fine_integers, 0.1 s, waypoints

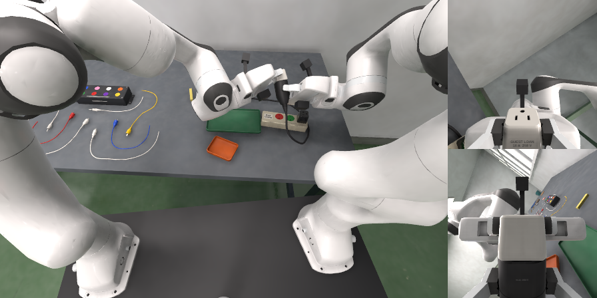R 414 -249 199, 16 99 6, 55 -4 -84, 45. L 458 -228 227, 27 -94 22, -55 4 83, 38. Camera -94 -7 652, 55 -5 -83, -9 -100 0
41418,-24946,19865,-15053,-3222,-5881,4464,45772,-22849,22651,13724,-1824,6941,3754

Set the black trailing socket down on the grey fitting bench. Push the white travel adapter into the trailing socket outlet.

41366,-24957,19850,-15009,-3187,-6004,3460,46077,-22784,22849,13810,-1894,6820,2758
